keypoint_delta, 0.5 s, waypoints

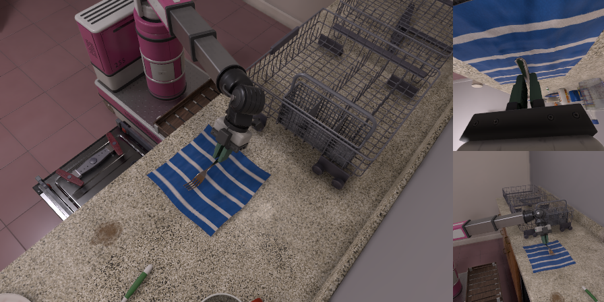R 31 831 509, -33 86 -38, 75 -1 -66, 9. Camera 906, 5 85 53, 100 -5 0

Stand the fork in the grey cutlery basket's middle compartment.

R521403489620531537602522545
